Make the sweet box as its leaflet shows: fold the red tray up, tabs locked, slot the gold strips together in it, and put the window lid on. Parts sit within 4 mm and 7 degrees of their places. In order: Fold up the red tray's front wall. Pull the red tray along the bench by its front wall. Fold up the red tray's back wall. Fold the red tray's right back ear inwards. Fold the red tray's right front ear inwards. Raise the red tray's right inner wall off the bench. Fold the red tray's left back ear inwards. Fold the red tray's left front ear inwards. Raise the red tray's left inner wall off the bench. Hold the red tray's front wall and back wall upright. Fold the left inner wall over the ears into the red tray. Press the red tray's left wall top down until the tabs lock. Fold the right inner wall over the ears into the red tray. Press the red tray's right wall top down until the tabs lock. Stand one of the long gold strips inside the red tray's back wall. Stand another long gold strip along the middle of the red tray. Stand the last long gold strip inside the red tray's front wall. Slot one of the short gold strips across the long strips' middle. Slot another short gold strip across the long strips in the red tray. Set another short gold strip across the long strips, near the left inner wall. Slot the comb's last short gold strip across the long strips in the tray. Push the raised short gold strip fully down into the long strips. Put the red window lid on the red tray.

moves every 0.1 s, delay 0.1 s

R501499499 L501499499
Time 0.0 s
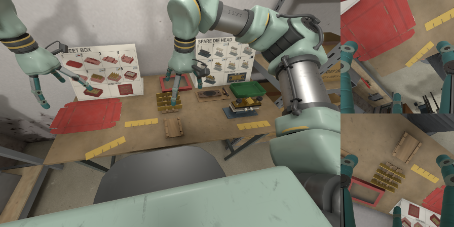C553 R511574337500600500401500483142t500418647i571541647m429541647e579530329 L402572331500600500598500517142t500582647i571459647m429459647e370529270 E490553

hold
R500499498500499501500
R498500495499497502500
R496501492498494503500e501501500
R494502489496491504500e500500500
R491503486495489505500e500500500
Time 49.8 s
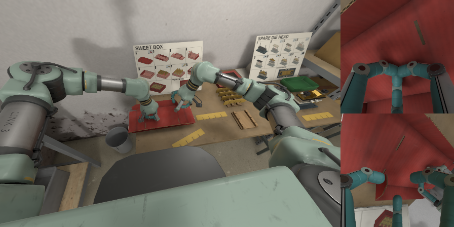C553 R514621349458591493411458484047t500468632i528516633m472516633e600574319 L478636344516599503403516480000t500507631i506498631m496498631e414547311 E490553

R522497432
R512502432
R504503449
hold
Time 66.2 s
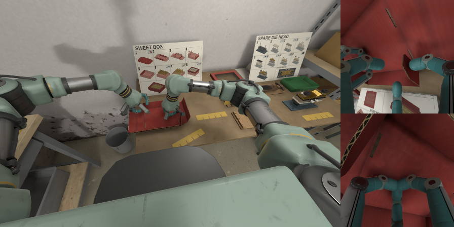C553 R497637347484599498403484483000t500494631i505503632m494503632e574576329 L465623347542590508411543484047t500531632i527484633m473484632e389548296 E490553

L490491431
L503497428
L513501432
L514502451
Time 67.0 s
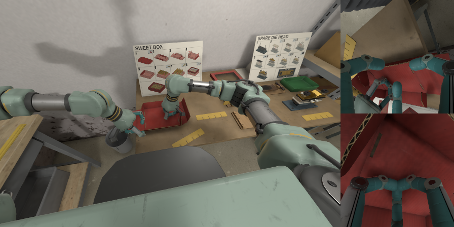C553 R497636348484599498403484483000t500494631i505503632m494503632e574576329 L465621316542590508411543483047t500531632i528484633m473484632e379546287 E490553

hold
L506512494
L509522491
L505522499
L497513515
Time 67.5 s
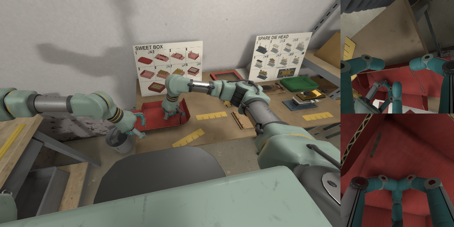C553 R497636348484599498403484483000t500494631i505503632m494503632e574576329 L467625314542591507411543483047t500531632i528484633m473484632e380549288 E490553

L495504530
L500500535
L510499535
L519499531t500501501
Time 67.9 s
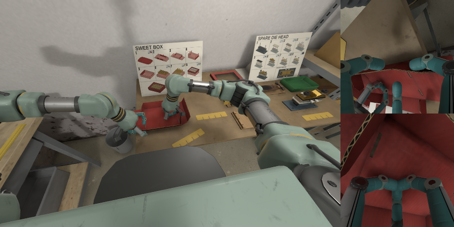C553 R498637348485599498403484483000t500494631i505503632m494503632e574576329 L466627323542590507411543483047t500531632i528484633m473484632e383550291 E490553

L527499523
L532499514
L533499503e526496521
L531499495e522496517
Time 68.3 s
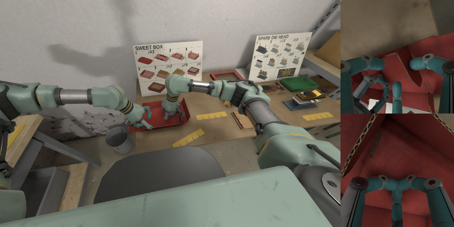C553 R497636348485599498403484483000t500494631i505503632m494503632e574576329 L474627330542591507411542483048t500532633i528484633m473484632e391550298 E490553

L525499489
L519500486
L512500488t500499499
L504500494
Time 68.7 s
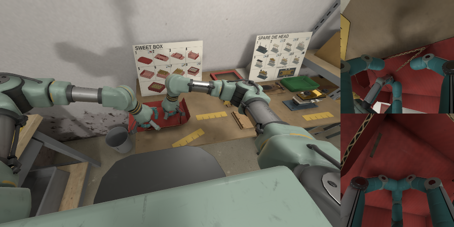C553 R497636347484599498403484483000t500494631i505503632m494503632e574575329 L482627327542591507411542483048t500532633i528484633m473484632e396549301 E490553

L492499505
L479499514
L467499514
L462498509
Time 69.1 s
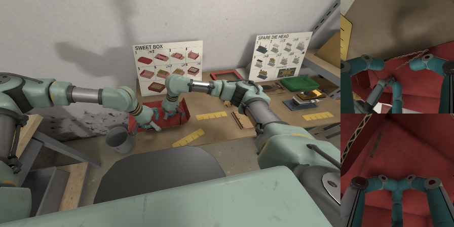C553 R497636348484599498403484483000t500494631i505503632m494503632e574575329 L479627328542591507411542484047t500531632i528484633m473484632e393549299 E490553

L468493511
L474486518
L468482522
L456485520500500502500
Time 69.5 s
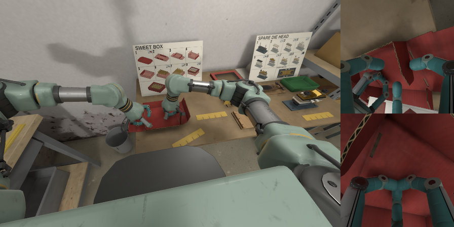C553 R498636348485599498403484483000t500494631i505503632m494503632e574575329 L469625333542590507411543484047t500531632i528484633m473484632e387547295 E490553

L446497514499500510500
L445511509497500517500
L456524505496500520500
L469529503497500517500
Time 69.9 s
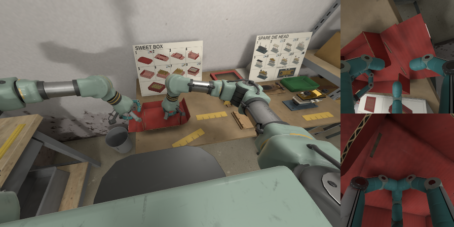C553 R498636348485599498403485483000t500494631i505503632m494503632e574575329 L452624337532595506407533483047t500531632i528484633m473484632e384545292 E490553

L484523502
L493513500499500505500
hold
hold
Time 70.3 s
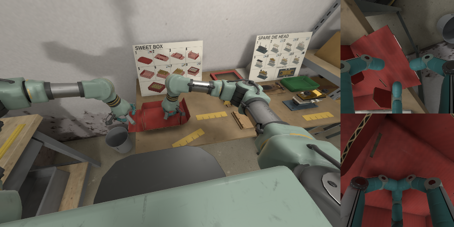C553 R497636347484599498403484483000t500494631i505503632m494503632e574575329 L446631338521598504404521482047t500531632i528484633m473484632e385546293 E490553

hold
hold
L505478494501500498500
L511459487501500496500
L524457472502500492500e487476486
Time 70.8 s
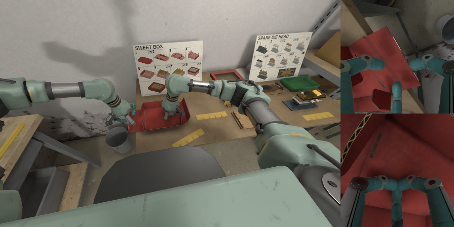C553 R497636347484599498403484483000t500494631i505503632m494503632e574575329 L447629337521598504404522482047t500531632i528484633m473484632e384543292 E490553

L536473457502500488500e488490487
L546492446502500484500e488507488
L548502444502500484500
L540514452502500487500
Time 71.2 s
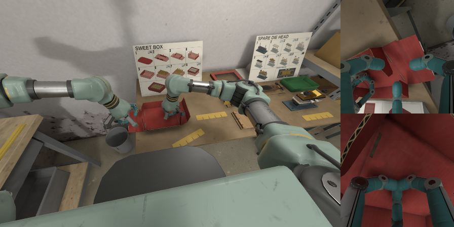C553 R497636348484599498403484483000t500494631i505503632m494503632e574576329 L458621324534594506408534483047t500531632i528484633m473484632e380542288 E490553

L528522467
L511521491
L499513513
L495504529
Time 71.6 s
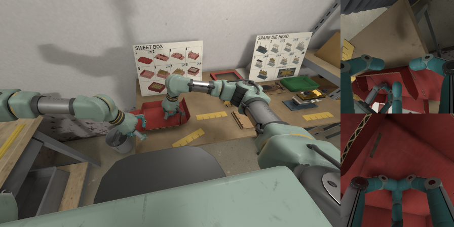C553 R497636348484599498403484483000t500494631i505503632m494503632e574575330 L467626315542591508411542484047t500531632i528484633m473484632e380549288 E490553

L500501535
L510499534
L519499531
L527499522
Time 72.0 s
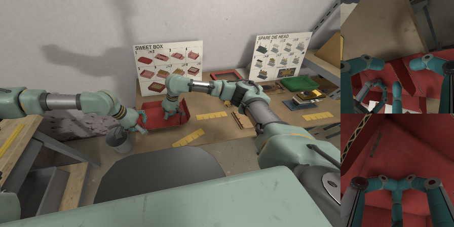C553 R497636348485599498403484483000t500494631i505503632m494503632e574575329 L467627325542590507411543484047t500531632i528484633m473484632e385549293 E490553

L531499513
L532499503
L530499495
L525499489
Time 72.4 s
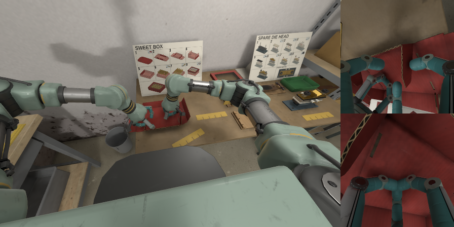C553 R497636347484599498403484483000t500494631i505503632m494503632e574575329 L477627329542591508411542484047t500532632i528484633m473484632e393549299 E490553

L519500487
L512500489
L505500494
L492499505
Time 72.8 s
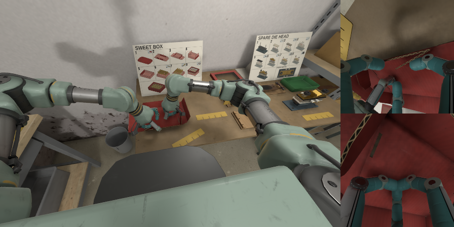C553 R497636348484599498403484483000t500494631i505503632m494503632e574575329 L483627326542591508411543484047t500531632i528484633m473484632e396549301 E490553

L479499514
L467499514
L463498509
L468492512
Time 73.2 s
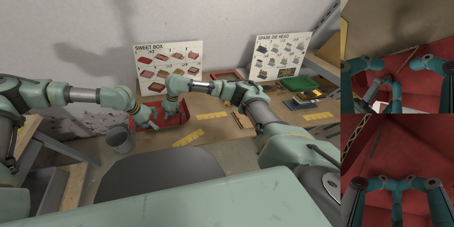C553 R497636347484599498403484483000t500494631i505503632m494503632e574575329 L476627329542590508411543484047t500531632i528484633m473484632e390549297 E490553

L474486519
L468482523
L455485521499500502500
L445497515498500510500
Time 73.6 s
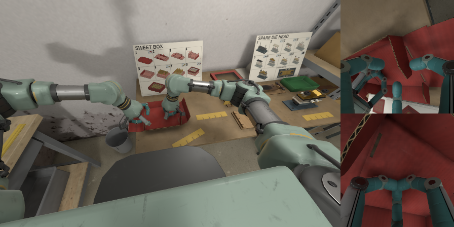C553 R497636348484599498403484483000t500494631i505503632m494503632e574575329 L466623335542590508411543484047t500531632i528484633m473484632e385547293 E490553

L445511509497500517500e499486498
L457524504496500520500e509492508
L470529502497500516500e512500511
L484523501498500510500e508505508
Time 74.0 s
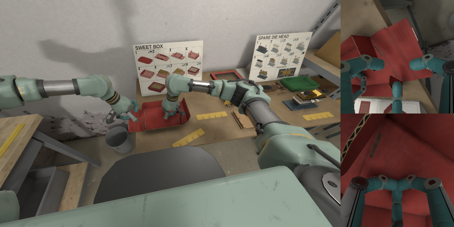C553 R498636348485599498403484483000t500494631i505503632m494503632e574575330 L449626338527596505405527482047t500531632i528484633m473484632e385543293 E490553

Le505505505
L497504500
hold
hold
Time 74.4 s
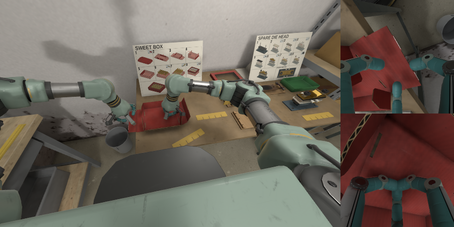C553 R497636348485599498403484483000t500494631i505503632m494503632e574576329 L446632338521598503404521482047t500531632i528484633m473484632e386545293 E490553

hold
L502505500
L503510500
L504511500
L505508501
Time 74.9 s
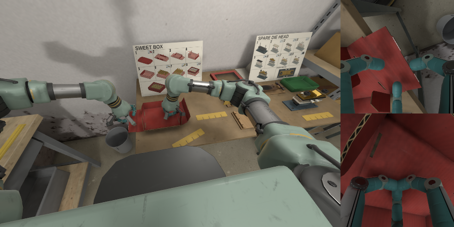C553 R497636348484599498403484483000t500494631i505503632m494503632e574576329 L446634338521598503404521482047t500531632i528484633m473484632e386547294 E490553

L507504501
L510501502
L511500502
L511499502
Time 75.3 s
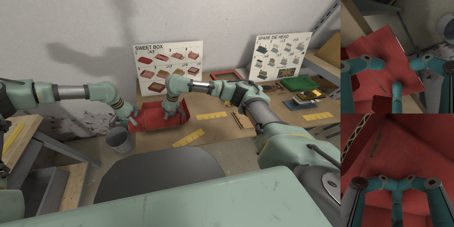C553 R497636348485599498403484483000t500494631i505503632m494503632e574576329 L449635338521598503404521482048t500533633i528484633m473484632e388548295 E490553

L509497501t500498500
L507495501
L505493501t500494498
L505492501t500492498
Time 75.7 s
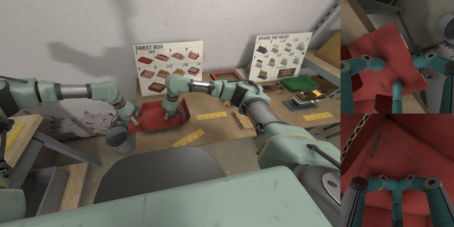C553 R498636348485599498403485483000t500494631i505503632m494503632e574576329 L450635339520598503404521482051t500538634i528484633m473484632e389547296 E490553

L505490501t500490497
L506489501
L507487501500501498500t500489496
L509487501501501496500t500488496
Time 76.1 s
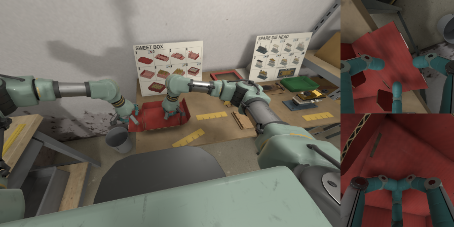C553 R498636348485599498403485483000t500494631i505503632m494503632e574576329 L450632339520598503404521482051t500537635i528484633m473484632e389545296 E490553

L511486501501501495500t500487496
L512486502501500494500t500487496
L514488502501500494500t500487496
L514490502501500494500
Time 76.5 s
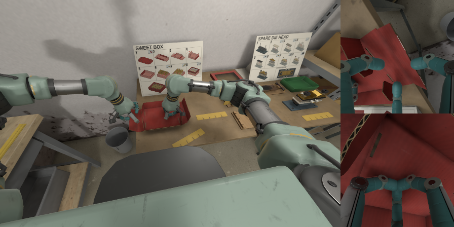C553 R498636348485599498403485483000t500494631i505503632m494503632e575576330 L452627339525597505405525483046t500529631i528484633m473484632e388544295 E490553

L513493502501500494500
L509494501t500498501
L495497498500500497500t500501502
L482502496t500503502
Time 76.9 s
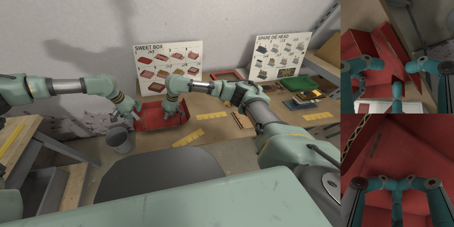C553 R497636347484599498403484483000t500494631i505503632m494503632e574576329 L455625339530595505406530483042t500524631i528484633m473484632e387544294 E490553

L473512495500500502500t500504502
L474521495499500505500t500504502
L482519496t500504502
L491512498t500504500
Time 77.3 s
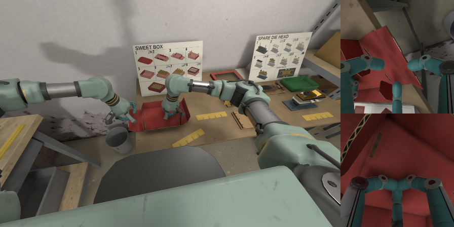C553 R498636348485599498403484483000t500494631i505503632m494503632e574576329 L447630338527596505405527483046t500529634i528484633m473484632e384547291 E490553

hold
L499500500
hold
hold
L505499501500500502500
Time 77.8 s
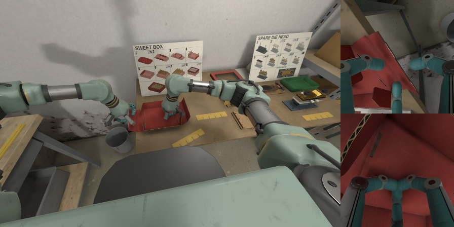C553 R497636348484599498403484483000t500494631i505503632m494503632e574576329 L446632338526596504405526482047t500532633i528484633m473484632e383548291 E490553

L509499502500500504500
L513499503
L514499503
L513497502499500501500
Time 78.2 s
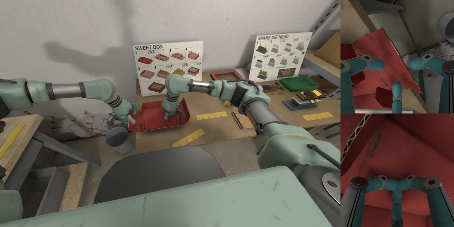C553 R497636348484599498403484483000t500494631i505503632m494503632e574576329 L448631338523597504404523483047t500532633i528484633m473484632e386547293 E490553

L511494502
L512489502
L513486502500500499500
L515484502
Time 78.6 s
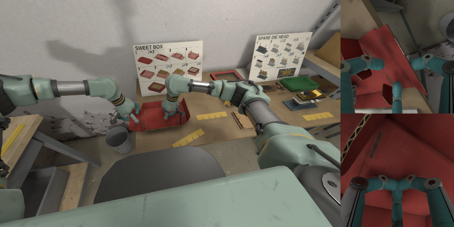C553 R497636348485599498403484483000t500494631i505503632m494503632e574576329 L453629339523597504404523482048t500532633i528484633m473484632e389545296 E490553

L517484503t500499499
L519486503501500499500e511491508
L520487503e513491509
L522489504500500498500e513493509
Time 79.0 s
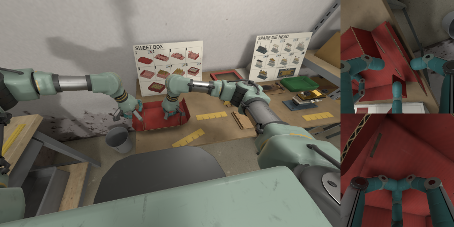C553 R497636348485599498403484483000t500494631i505503632m494503632e574576329 L458625340524597504404524483048t500532632i528484633m473484632e392542298 E490553

L523489504500500497500t500498500e513496509
L524492504500500497500e513498509
L523494504501500497500
L523496504501500497500
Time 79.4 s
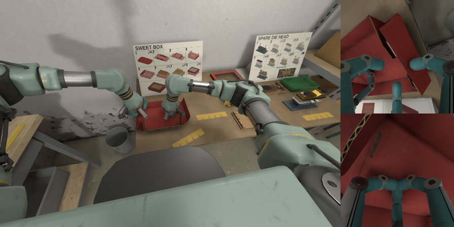C553 R497637348485599498403484483000t500494631i505503632m494503632e574576329 L466622342526596505405527483047t500532632i528484633m473484632e396540301 E490553

L523498504
L521500504500500498500
L518502503
L512503502
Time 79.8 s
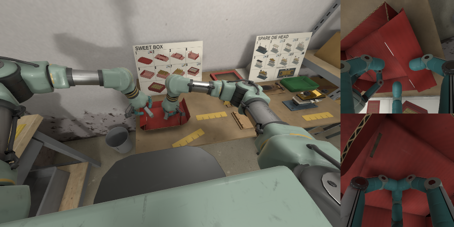C553 R497637348484599498403484483000t500494631i505503632m494503632e574576329 L472621343528596505406529483046t500530632i528484633m473484632e400541304 E490553

L507499501
L506486501500500501500
L508472501500500503500t500501501
L508472501t500502501
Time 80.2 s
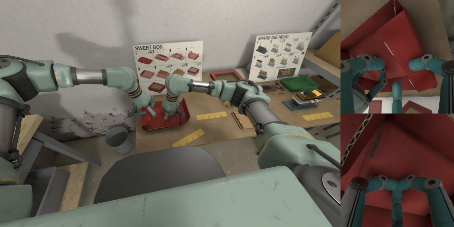C553 R497637347484599498403484483000t500494631i505503632m494503632e574576329 L474620343528596505406528483046t500530632i528484633m473484632e402540305 E490553

Lt500502501
L502494500499500501500
hold
Lt500500499
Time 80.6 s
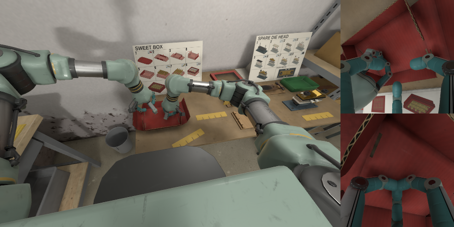C553 R497637347484599498403484483000t500494631i505503632m494503632e574576329 L476614343526597504405526483048t500532633i528484633m473484632e405535305 E490553

L499499500
hold
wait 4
Rt500515488i478487479m522488479 L504506501499500506500t500495500i496502500m504502500
Rt500514489i479488480m521488480 L508515501499500511500
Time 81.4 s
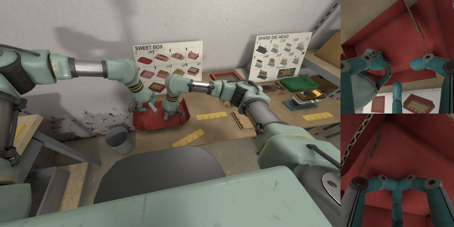C553 R497637347484599498403484483000t500494631i505503632m494503632e574576329 L476614343526597504405526483047t500532632i528484633m473484632e405535306 E490553

Rt500514490i480488482m520489482 L509528501498500511500i496502500m504502500
Rt500513491m519489483 L506538500t500495500i496502500m504502500
Ri481489483 L502546500t500495500i496503500m504502500
R501508498i481489484m519490484 L499546500i496503500m504502500
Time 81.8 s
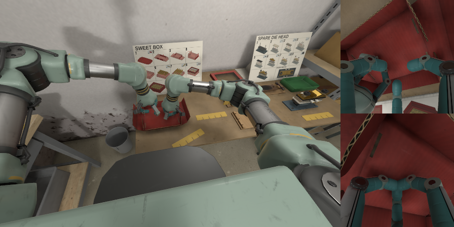C553 R497637347484599498403484483000t500494631i505503632m494503632e573576329 L478623344515599502403516482035t500525632i522487633m478487632e413539310 E490553

R501499498t500512491 L499536499t500497500i496503500m504503500
R500487498i482489484m518490484e501500500 L499524499i496502500m504503500e503516502
R499470498500500499500e499480506 L500514499t500497500i496502500m504503500
R497456498500500499500m518490484 L500511498501500500500t500497500i496502500m504502500
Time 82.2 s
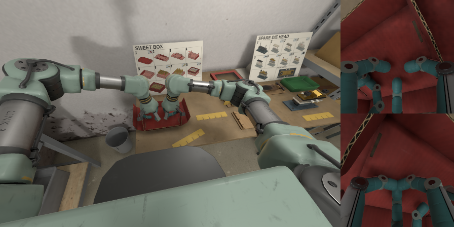C553 R498635347485599497403485483000t500493631i505503632m494503632e574575328 L478635343515599502403515482025t500522632i518490633m483490632e414545310 E490553

R497460497 L501510497t500497501i496502500m504502500
Rt500512491 L501512497t500498502i496502500m504502500
Ri482490484 L501512498t500499502i496502500m504502500
Lt500499503i496502500m504502500
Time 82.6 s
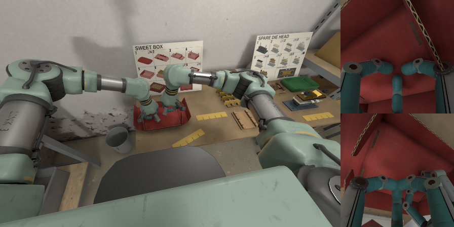C553 R497624346486599498403486483000t500493632i505503632m494503632e573567332 L478636344515599503403515482015t500516630i513492632m487492632e415546311 E490553

Lt500499503i496502500m504502500
Rt500509494i486493489m513493489 Lt500498503i496502501m504502501
R500499501t500504497i491496494m508496494 L502511498i497502501m503503501
Rt500500499i497499498m502498498 Lt500499503i497502501m503503501
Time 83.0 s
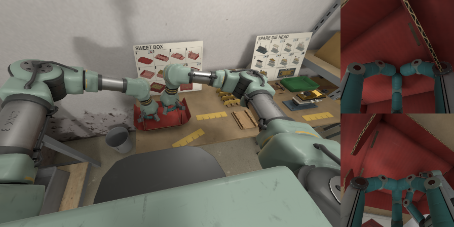C553 R497624347486599497403486483000t500493632i505503632m494503632e573567332 L478636344514599503403514482006t500513629i508495632m492495632e415546311 E490553

Rt500503506i506504506m495503505 Lt500498503i497502501m503502501
Rt500504505i511507507m489507507 Li497502501m503502501
Ri512507507m488507507 Lt500498503
Rt500501502i512506506m488507506 Lt500498503i496501501
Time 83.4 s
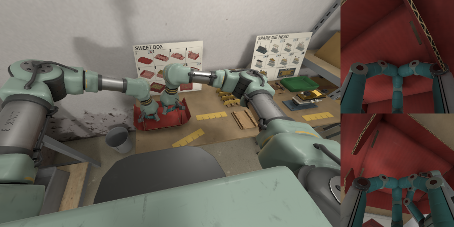C553 R496624347486599497403486483006t500495637i512508638m487507638e573567332 L478636344515599503403515482001t500510630i507497631m493497631e415546311 E490553

Ri513507505m488507505
Rt500500502i513507504m488507504 Lt500498502
Ri513507503m488508503 Lt500498502i500499501
Rt500498504i513507503m487508503 Lt500498502m500499501
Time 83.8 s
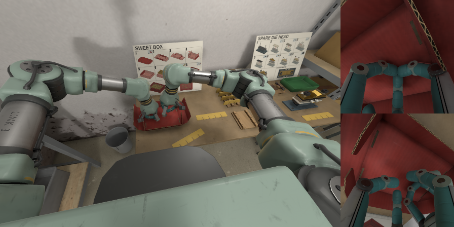C553 R496624347486599497403486483029t500496639i527516644m472516644e573567332 L478636344515599503403516482000t500508631i507497632m493497632e415546311 E490553

Rt500493507i513507502m487508502 Lt500498502
Rt500493506i513508501m487508501 Lt500498502i500499501
Ri513508500m487508500 Lt500498502i501499501m499499501
Ri513508499m486508499 Lt500500502
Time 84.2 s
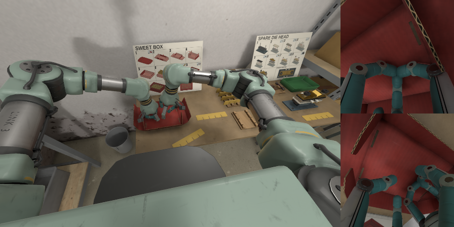C553 R497624347486599497403486483057t500489646i542525647m457525647e573567332 L478636344515599503403515482000t500506630i508495631m493496631e415546311 E490553

Ri514508499m486507499 Lt500499500i495503497m505504497
Ri514508498m486507498 L502510497t500494497i489507492m511507492
Ri514508497m487508497 Lt500491494i484510487m516510487
Ri514508496m487508496
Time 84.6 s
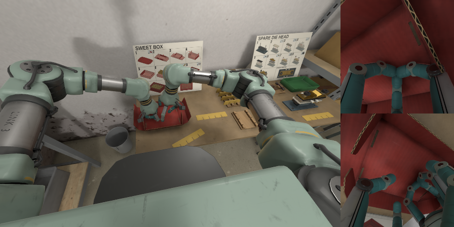C553 R497624347486599497403486483083t500488646i559534646m440534646e573566332 L478637344515599503403515482000t500506630i507495631m493496631e415546311 E490553

Ri513507495m487508495 Lm514509488
R501499500i513507494m487507494
Ri512507494m488507494
Ri509505495m490506495
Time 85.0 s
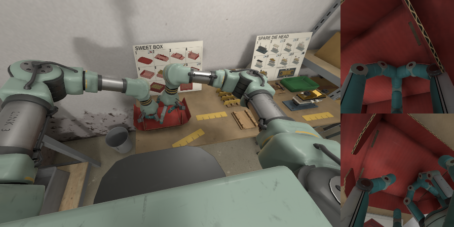C553 R497624347486599497403486483104t500488646i573542641m426543641e573566332 L478637344515599503403515482000t500506629i506496630m495496630e415546311 E490553

Ri507504496m493504496
Ri505503498m494503497
Rm495503497 Lt500492495i488508490m512508490
Ri497498504m502499503 Lt500496498i493505495m507505495
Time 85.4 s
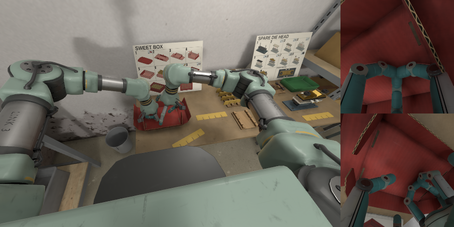C553 R497624347486599497403486483122t500488646i584549636m414549635e573566332 L478637344515599503403515482000t500506629i506496630m494496630e415546311 E490553

Ri504502498m496502498 Lt500500501i499502499m502502499
Rt500501499i506503496m495503497 Lt500502502i501501501m500500501
R500500499t500502499i507504495m494504496 Lt500502502
Ri505503496m495503496 Lt500498499i495504496m506504496
